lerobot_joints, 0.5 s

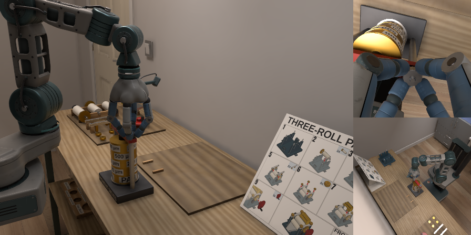R joints -36 75 -7 120 0 68 84, 412 -73 210, -1 0 -100, -53 -85 0, 19, tips 0 -18 157, 19 0 157, 0 20 157, -19 0 157. Torso joints 592. Base. Camera 77 -904 562, 48 82 -33, 87 -50 1
{"j1.pos": -36.5, "j2.pos": 74.7, "j3.pos": -7.5, "j4.pos": 120.2, "j5.pos": 0.1, "j6.pos": 67.7, "j7.pos": 83.7, "grip.pos": 12, "thumb_x.pos": 0.0, "thumb_y.pos": -18.2, "thumb_z.pos": 157.0, "index_x.pos": 19.2, "index_y.pos": 0.0, "index_z.pos": 157.3, "middle_x.pos": 0.0, "middle_y.pos": 19.7, "middle_z.pos": 157.1, "ring_x.pos": -18.9, "ring_y.pos": 0.0, "ring_z.pos": 156.7, "t1.pos": 592.2, "forward.pos": 0.0, "left.pos": 0.0, "turn_left.pos": 0.0}

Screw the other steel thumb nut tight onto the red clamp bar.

{"j1.pos": -38.6, "j2.pos": 77.2, "j3.pos": -6.6, "j4.pos": 119.0, "j5.pos": 0.1, "j6.pos": 67.7, "j7.pos": 146.8, "grip.pos": 3, "thumb_x.pos": 0.0, "thumb_y.pos": -1.7, "thumb_z.pos": 148.1, "index_x.pos": -6.2, "index_y.pos": 0.0, "index_z.pos": 142.5, "middle_x.pos": 0.0, "middle_y.pos": -4.6, "middle_z.pos": 142.6, "ring_x.pos": 3.7, "ring_y.pos": 0.0, "ring_z.pos": 143.1, "t1.pos": 592.4, "forward.pos": 0.0, "left.pos": 0.0, "turn_left.pos": 0.0}
